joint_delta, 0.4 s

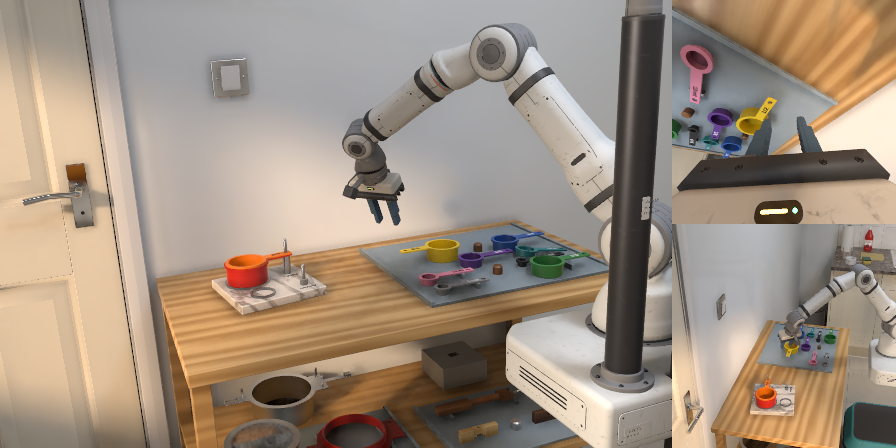R joints -31 34 90 -30 58 102, 616 221 129, 25 -35 -90, 81 59 0, 36. Torso joints 404. Base. Camera -833 854 571, 91 -32 -27, -34 -94 -6

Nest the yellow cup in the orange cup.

R527523482523557628500 B500500500
